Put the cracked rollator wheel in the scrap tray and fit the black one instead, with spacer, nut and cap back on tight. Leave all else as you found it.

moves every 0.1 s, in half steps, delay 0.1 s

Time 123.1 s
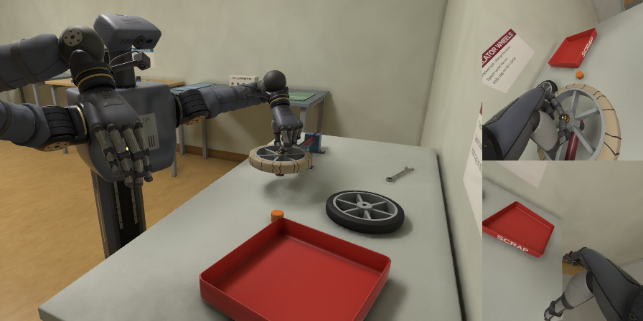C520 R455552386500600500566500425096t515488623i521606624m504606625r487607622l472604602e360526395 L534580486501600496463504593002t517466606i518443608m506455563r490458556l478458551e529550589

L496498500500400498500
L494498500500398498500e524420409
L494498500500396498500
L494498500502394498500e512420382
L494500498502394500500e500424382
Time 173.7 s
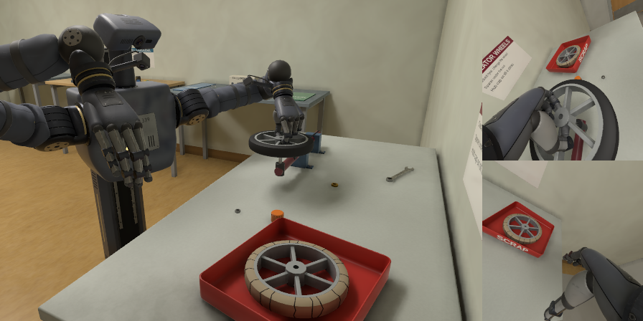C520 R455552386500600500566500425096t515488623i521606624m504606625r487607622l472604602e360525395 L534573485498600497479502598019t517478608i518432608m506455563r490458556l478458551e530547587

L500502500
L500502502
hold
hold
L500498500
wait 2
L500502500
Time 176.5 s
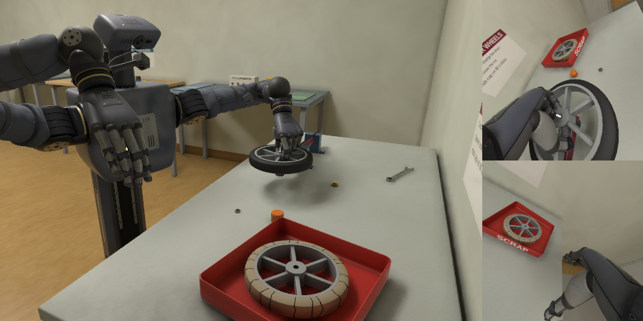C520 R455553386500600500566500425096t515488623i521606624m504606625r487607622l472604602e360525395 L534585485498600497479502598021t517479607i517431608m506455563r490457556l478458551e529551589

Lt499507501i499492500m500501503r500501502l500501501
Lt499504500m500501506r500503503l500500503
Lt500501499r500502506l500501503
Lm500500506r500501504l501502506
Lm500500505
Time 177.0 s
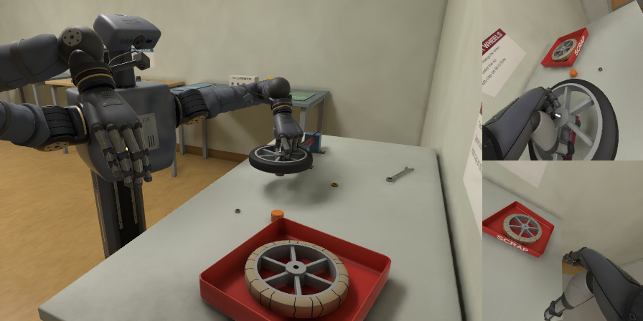C520 R455552386500600500566500425096t515488623i521606624m504606625r487607622l472604602e360525395 L534585485498600497479502598030t516484607i516422608m506456568r490460560l478459554e529551589

L500496500m500501505r500500502l500500503
L500486500r500500502l500500502
L500470500500502500500r500500502
L500454500r500500502
L502438500500508500500t500495500i500504500r500500503
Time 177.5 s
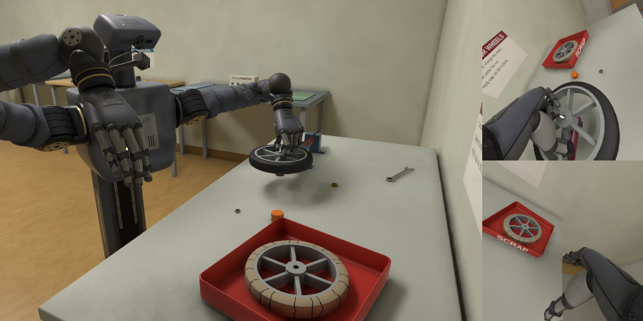C520 R455552386500600500566500425096t515488623i521606624m504606625r487607622l472604602e360525395 L534579485498600497480502598029t516484607i516422608m506457574r490460564l478461559e530549589

L510430500500516498500e505474486
L528438499500522498500i501505500e505472486
L554456499500526500500t501497500i501504500
L576482498498528500500t500500499i500503499r500500499
L592504498498528500500r499500500
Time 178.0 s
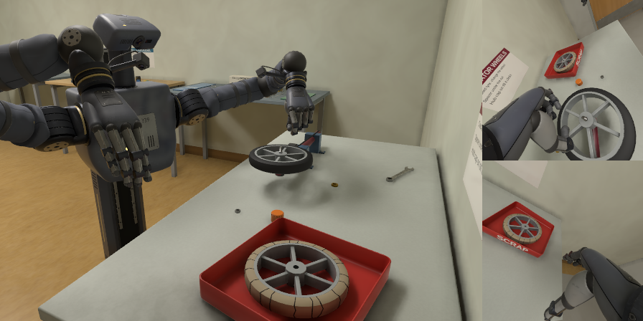C520 R455552386500600500566500425096t515488623i521606624m504606625r487607622l472604602e360526395 L543566485498600497498503600021t517478607i517428608m506457574r490460566l478461559e531544585

L598520499498528500500i500502499r500500499
L594532496498528498500t500498499i500504499m500500498r500500498l501500498
L586546498500530498500t500499500i500501500m500499500r501500500l501500500
L576558500500530498500t501499501i500498501m500500501r500500501e518498451
L566572499498528498500e518504451
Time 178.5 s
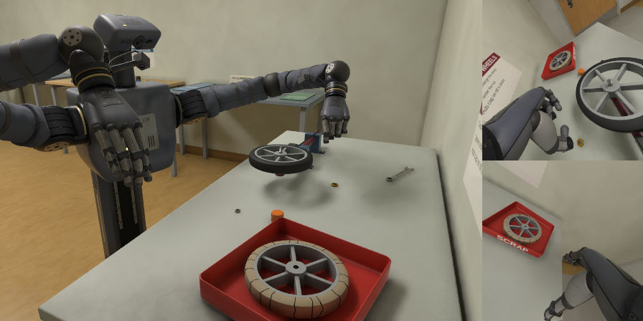C520 R455553386500600500566500425096t515488623i521606624m504606625r487607622l472604602e360526396 L570576484497600497529504596019t516478606i517431607m506456574r490460565l479461559e537542571

L556582499498528498500l500500501
L546586500498528498500
L534586500498526498500
L520572499498522498500
L508550500500516498500
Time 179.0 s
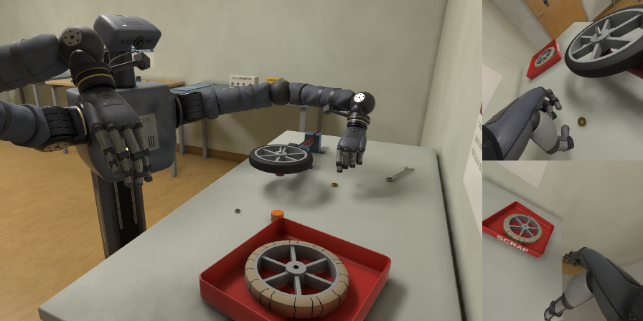C520 R455552386500600500566500425096t515488623i521606624m504606625r487607622l472604602e360526396 L581597484497600496550505587020t517478607i517429608m506457574r490460566l479461560e541547560

L502526500500508498500
L500510500
hold
L500500500500500500500
Lt500498499i500502499m500500499
Lt500495499i500504499m500500497r500500498l500500498
Lt500498500i500501500m500499500r500500499l500500499
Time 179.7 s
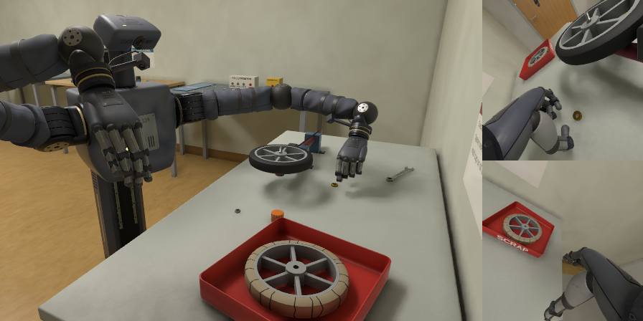C520 R455552386500600500566500425096t515488623i521606624m504606625r487607622l472604602e360526396 L582602484497600496555505584018t517477606i517430607m506457574r490460566l479461560e542550556

Lt500497499i500503499m500500499r500500498l500500499
Lt500501500i500499500m500500502r500500501l500500501
Lm500500501
Lt500502501i500498501
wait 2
L494504504e498492508
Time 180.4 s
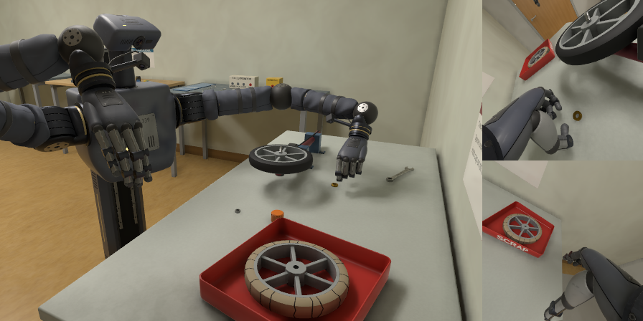C520 R455552386500600500566500425096t515488623i521606624m504606625r487607622l472604602e360526396 L582602484497600496555505584017t517475606i517430608m506456574r490460566l478461559e542550556

L488508505
L484516509
L481524511
L486524509
L492522506
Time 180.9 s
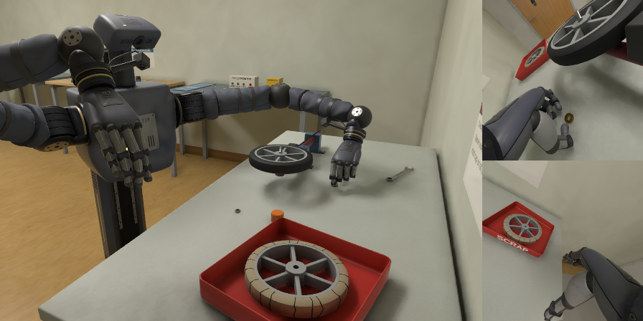C520 R455552386500600500566500425096t515488623i521606624m504606625r487607622l472604602e360526395 L578606486497600496555505584017t517475607i517430608m506456574r490460566l478461559e541550561

L496516502
L498510502
hold
L500506500
Lt501496500i500504500
Li500505500
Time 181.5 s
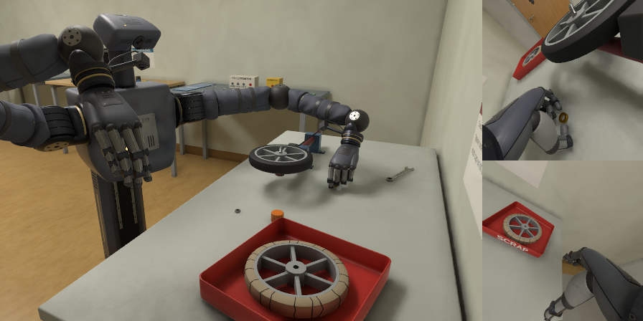C520 R455552386500600500566500425096t515488623i521606624m504606625r487607622l472604602e360526395 L577609486497600496554505584017t517475606i517430608m506456574r490460566l478461559e541552562

Li501505500
Lt501497501i501505500
Li500505500
Li500505500
Lt500497501i500505500
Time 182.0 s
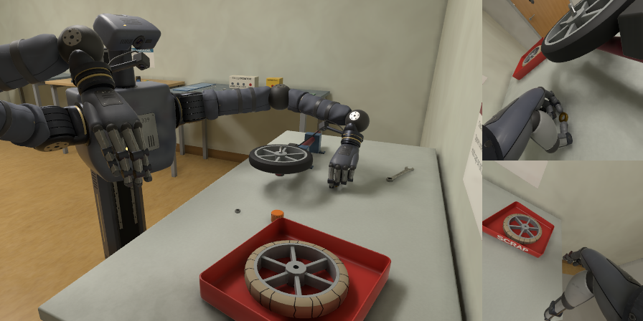C520 R455552386500600500566500425096t515488623i521606624m504606625r487607622l472604602e360526395 L577609486497600496554505584009t517471606i518438608m506456574r490460566l478461559e541552562

Lt500501500i500501499
Lt500498499i500502498m500500498r500500498l500500499
Lt501497499i501503498m500500497r500500497l501500497
Li501504499m500500497
Lm500500497r500500497l501499497
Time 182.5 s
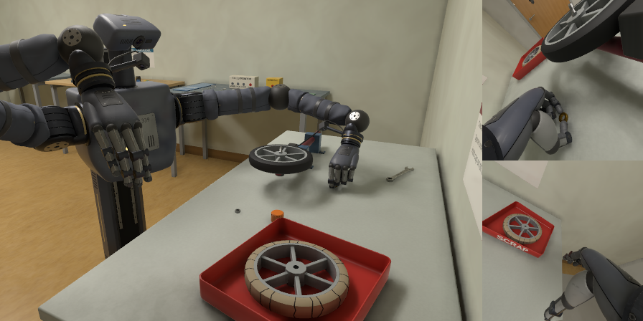C520 R455552386500600500566500425096t515488623i521606624m504606625r487607622l472604602e360526395 L577609486497600496554505584007t517470606i518439607m506456572r490460564l479461558e541552562

Lt500498499m500500497r500500497
Lm500500497l500500498
Lm500500497r500500497l500500498
hold
L500502500m500500497r500499498l500499498
L500498500
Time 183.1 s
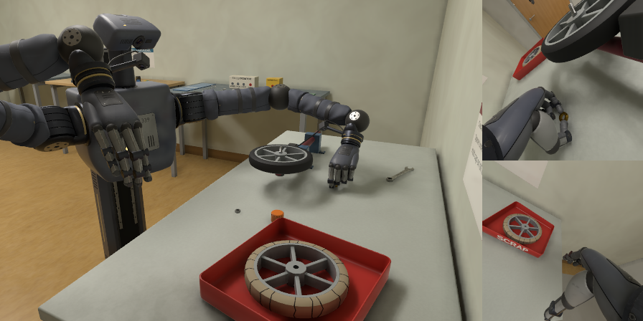C520 R455552386500600500566500425096t515488623i521606624m504606625r487607622l472604602e360526395 L577609486497600496554505584006t518469606i518439608m506456567r490460559l479460553e541552562

L500488500
L500472500500502500500m500499499r500499499
L498448500500504500500
L498428500500506500500
L494414500500508500500e498468492
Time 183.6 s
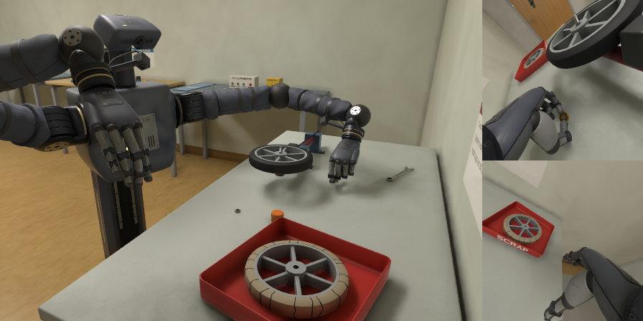C520 R455552386500600500566500425096t515488623i521606624m504606625r487607622l472604602e360526395 L577603486497600496556505583007t518469606i518439608m506455564r490458558l478459552e541550562

L486406497500510500500e496462492
L470406495500512500500e494466498
L454414494500512500500e494472506
L436436491500512500500e493480516
L422458490500512500500
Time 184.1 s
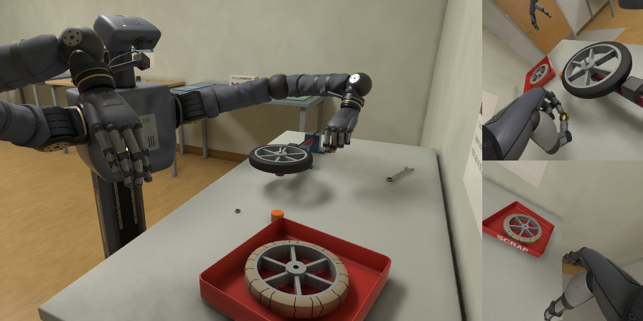C520 R455552386500600500566500425096t515488623i521606624m504606625r487607622l472604602e360526396 L569576485497600496564505576007t518469606i518439608m506455564r490458558l478459552e539541563

L410478488500512502500
L403492485500512502500
L405502485500510502500
L414506488500510502500e495498514
L440506493500508502500
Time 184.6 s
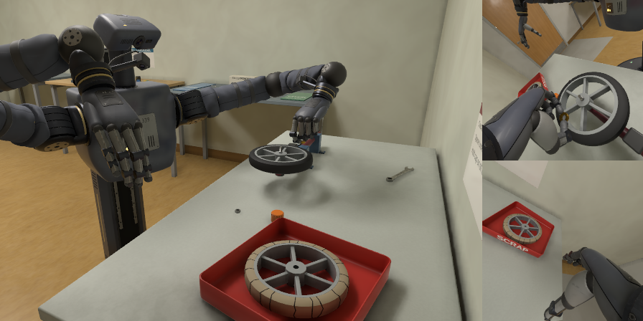C520 R455552386500600500566500425096t515488623i521606624m504606625r487607622l472604602e360526395 L544573482496600496572505569007t518469606i518439608m506455564r490458558l478459552e537541569

L466506496500504500500
L486506497
hold
L500500500
hold
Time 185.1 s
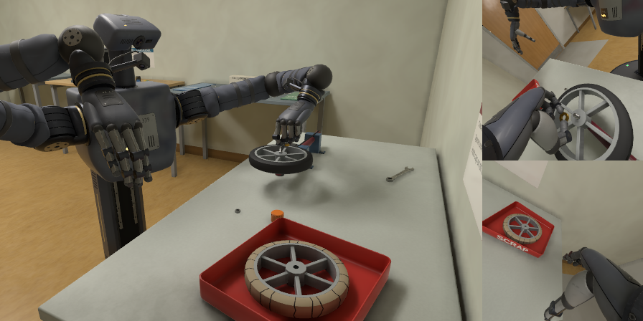C520 R455552386500600500566500425096t515488623i521606624m504606625r487607622l472604602e360526395 L537574481496600497574505567007t518469606i518439608m506455564r490458558l478459552e537541570

hold
L496500504
L492502510
L487506513
L485508515
L489508512
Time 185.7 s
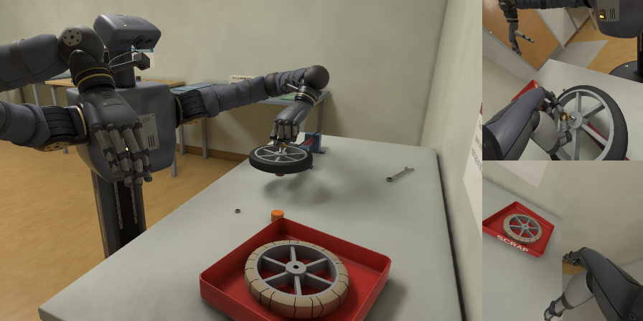C520 R455552386500600500566500425096t515488623i521606624m504606625r487607622l472604602e360526395 L535575483496600496574505567007t518469606i518439608m506455564r490458558l478459552e536542572

L496506506
L500506500
L502506500
L500504500
L498504502
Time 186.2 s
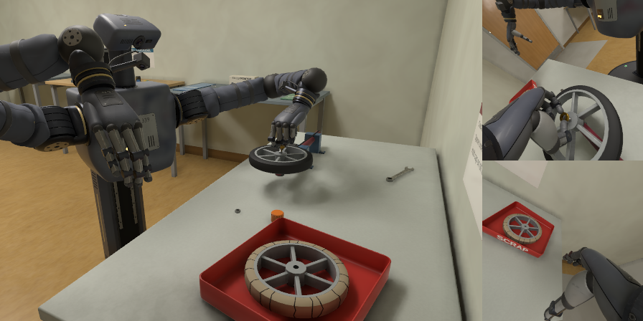C520 R455552386500600500566500425096t515488623i521606624m504606625r487607622l472604602e360526395 L534577484496600497574505567007t518469606i518439608m506455564r490458558l478459552e536543574

hold
L500502500
L500502498
hold
L500502500
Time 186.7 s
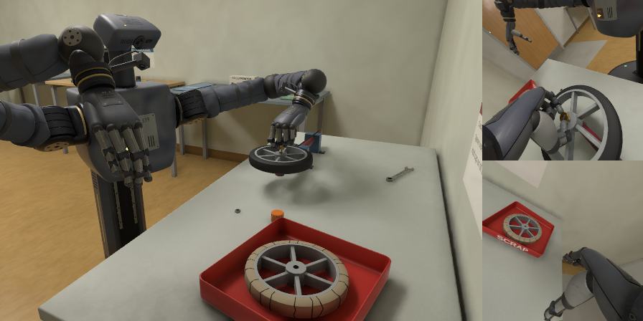C520 R455552386500600500566500425096t515488623i521606624m504606625r487607622l472604602e360526395 L534578484496600497574505567007t518469606i518439608m506455564r490458558l478459552e536544574

L500502500
L500502500
hold
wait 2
L500502500
L500506500
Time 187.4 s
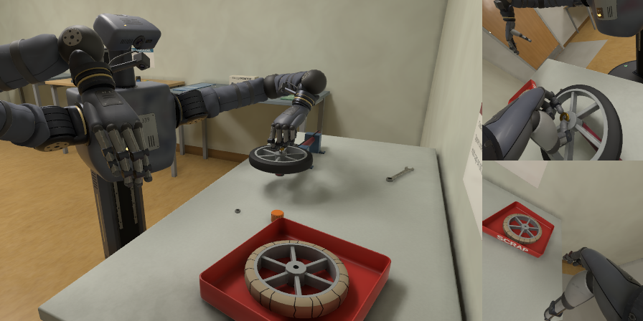C520 R455552386500600500566500425096t515488623i521606624m504606625r487607622l472604602e360526395 L534578484496600497574505567007t518469606i518439608m506455564r490458558l478459552e536544574

L500512500
L500516500
L500514500
L498512500
L498506500
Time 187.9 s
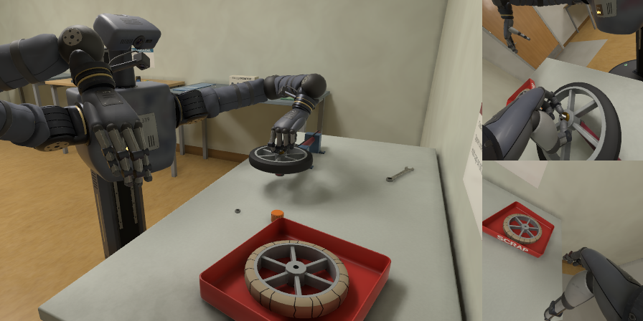C520 R455552386500600500566500425096t515488623i521606624m504606625r487607622l472604602e360525395 L534581484496600496574505567007t518469606i518439608m506455564r490458558l478459552e536545574

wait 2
Lt500499500i500502499
Lt501500500i500501500
Lt500502500i500499500
Lt500503500i500497500
Lt499505500i499495500
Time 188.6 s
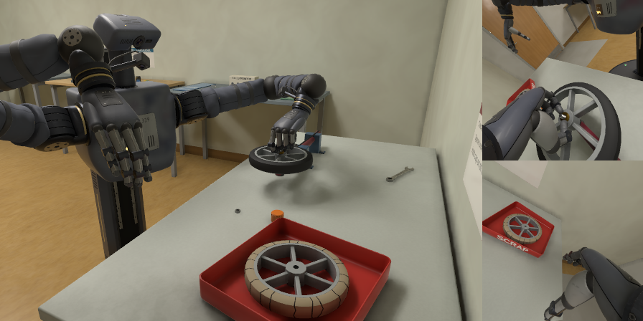C520 R455552386500600500566500425096t515488623i521606624m504606625r487607622l472604602e360526395 L534581485496600496574505567007t518469606i518439608m506455564r490458558l478459552e536545575

Lt499506501i499493500m500501503r500500502l500500502
L500500500t499506501m500501505r500502503
Lt499505501m500501507r500501506l501503503
L500496500m500500506l501502503
L500486500m500500504r500500504l500501503
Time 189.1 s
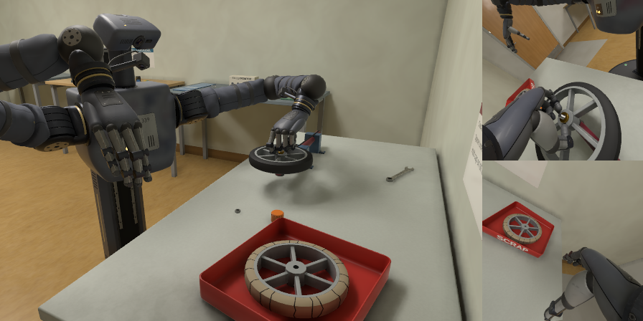C520 R455552386500600500566500425096t515488623i521606624m504606625r487607622l472604602e360526396 L534581484496600497574505567018t517477606i517431608m506457569r490460561l479460555e536545575

L500464500t500499500i500501500m500500503r500500503l500500504
L498442498t500496499i500503499m500500501r500500501l500499502e498476492
L491434486t501497500i500502500m500500501r500500501l500500502
L478442467t500499500i500501500
L465464444t500497499i500503499m500500498r500500499l500500499
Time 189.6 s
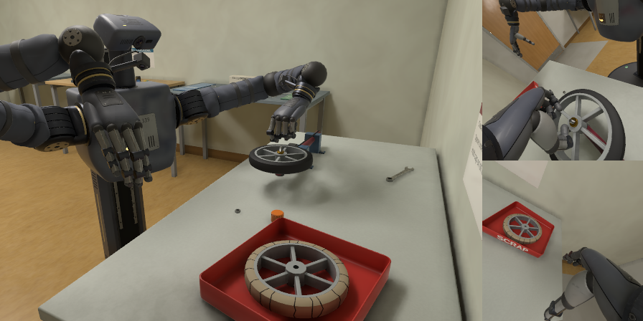C520 R455552386500600500566500425096t515488623i521606624m504606625r487607622l472604602e360526396 L533570483496600496574505567016t517475606i517433607m506457574r490460565l479461559e536541572

L452490424t500501500i500501500m500500501r499500500l501500500
L444512415t500498499i500503499m500500499r500500499l500500499e509474434
L442528413t501499500i500499500m500500501r500500501l500500501e507478432
L446542419t500498500i500501500e507490434
L453560430t500499501i500499501e507500440
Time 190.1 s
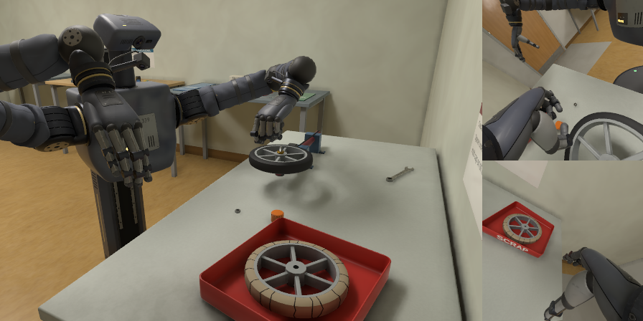C520 R455552386500600500566500425096t515488623i521606624m504606625r487607622l472604602e360526396 L520569463496600497574505567013t517473606i518435607m506457573r490460565l479461559e538533556

L461576440e507510446
L466588448i500499500e506520450
L470592455e506526452
L474590459e506530454
L478576467e504526460
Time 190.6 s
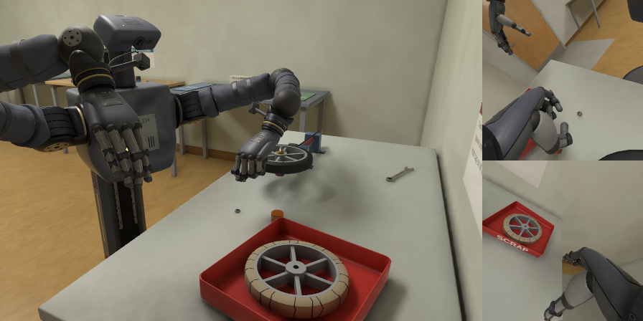C520 R455553386500600500566500425096t515488623i521606624m504606625r487607622l472604602e360526396 L509589447496600497574505567012t517472607i518434608m506457574r490460566l478461560e540536540

L485554477e501516472
L493528488
L496510496
hold
hold
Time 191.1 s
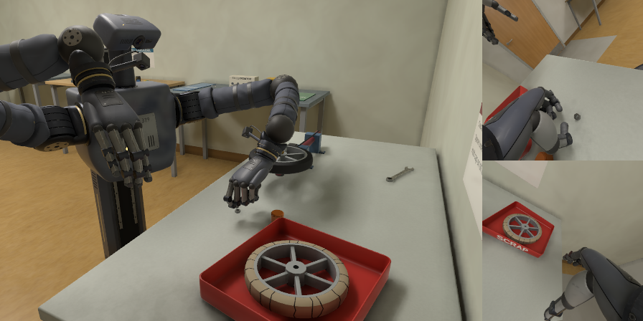C520 R455552386500600500566500425096t515488623i521606624m504606625r487607622l472604602e360525395 L505602441496600497574505567012t517472607i518433608m506457574r490460566l478461560e540540533

Lt500498499i500502499
Lt501496498i501504498m500500498r500500498l500500498
Lt500499500i500501500m500499500r499500500l501500500
Lt500497500i500502500m500500499r500500499l501500499
Lt500501501i499499501m500500502r500500501l500500501
Lm500500501
Lt500502500
hold
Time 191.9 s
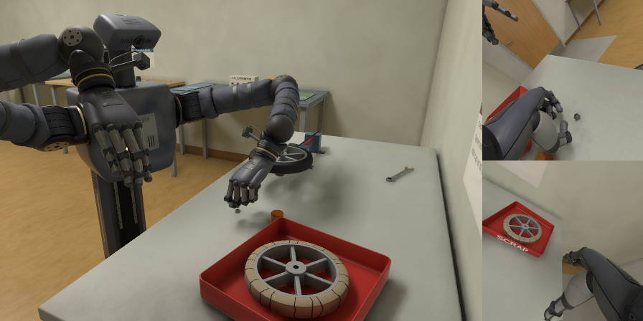C520 R455552386500600500566500425096t515488623i521606624m504606625r487607622l472604602e360525395 L505602441496600497574505567010t517470606i518435607m506457574r490460566l478461560e540540533

hold
L498504504
L494510510
L489518514500502500500
L485524515
L487526513
